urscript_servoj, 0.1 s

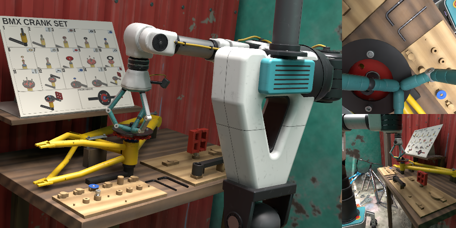R joints 92 29 -84 116 90 -95 -33, 516 -14 126, 0 0 -100, -50 87 0, 2, tips 0 -6 166, 7 5 167, -7 4 167. Torso joints 309. Base. Camera -675 800 531, 76 -61 -22, -60 -79 11
servoj([1.6050, 0.5031, -1.4743, 2.0190, 1.5722, -1.6589, -0.5745])
rq_move(252)
set_thumb([0.000, -0.006, 0.166])
set_index([0.007, 0.005, 0.167])
set_middle([-0.007, 0.004, 0.167])
set_torso([0.309])
set_base([0.000, 0.000, 0.0000])

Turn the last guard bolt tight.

servoj([1.5977, 0.5055, -1.4686, 2.0205, 1.5690, -1.6635, -0.0175])
rq_move(255)
set_thumb([0.000, 0.002, 0.161])
set_index([-0.004, -0.002, 0.160])
set_middle([0.006, -0.002, 0.159])
